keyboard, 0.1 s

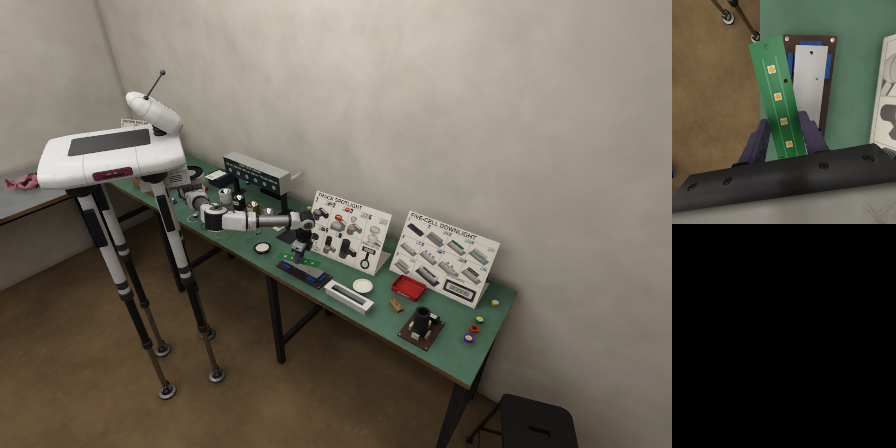R -166 1127 1350, -20 98 8, 37 0 93, 41. Base. Camera 1247, 0 57 82, 100 0 0

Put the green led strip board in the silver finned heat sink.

> a2 f7 s8 e4 x10
